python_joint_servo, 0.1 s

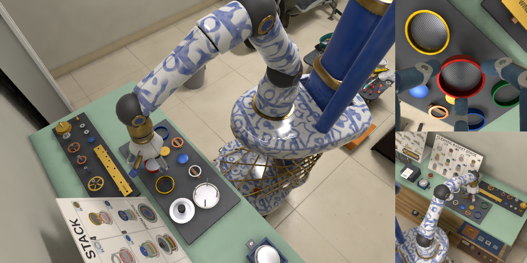R joints -24 31 -10 90 6 60 70, 540 147 68, 1 0 -100, 55 -84 0, 54, tips 0 -35 146, 30 17 146, -31 18 147. Torso joints 470. Camera 484 521 737, -13 -55 -83, -96 27 -3
arm.servo_j([-0.418, 0.539, -0.169, 1.566, 0.100, 1.039, 1.213])
arm.gripper.move(0.054)
arm.move_thumb(0.000, -0.035, 0.146)
arm.move_index(0.030, 0.017, 0.146)
arm.move_middle(-0.031, 0.018, 0.147)
torso.move(0.470)

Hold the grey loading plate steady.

arm.servo_j([-0.491, 0.462, -0.141, 1.635, 0.072, 1.048, 1.220])
arm.gripper.move(0.039)
arm.move_thumb(0.000, -0.029, 0.145)
arm.move_index(0.024, 0.013, 0.144)
arm.move_middle(-0.023, 0.013, 0.145)
